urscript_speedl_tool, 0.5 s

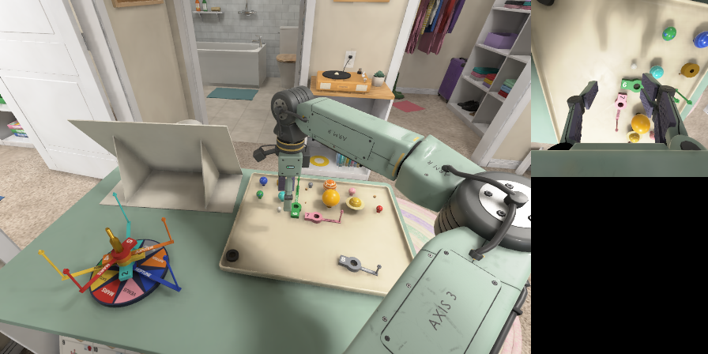R 57 435 488, 0 100 -1, 3 1 100, 69. Base. Camera 532, 0 61 79, 100 0 0

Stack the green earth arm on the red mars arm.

speedl(in_tool([-0.055, 0.057, 0.076, -0.01, 0.01, 0.24]), a=5)
rq_move(108)
set_base([0.000, 0.000, 0.000])
